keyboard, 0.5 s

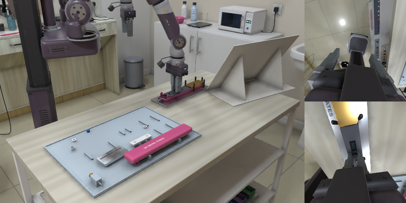R 110 524 1230, -1 100 0, 67 0 -74, 17. L -135 337 1569, 0 100 0, 34 0 -94, 94. Base. Camera 572, 0 43 90, 100 0 0

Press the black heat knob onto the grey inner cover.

R> a1 f8 s1 x16 L> a1
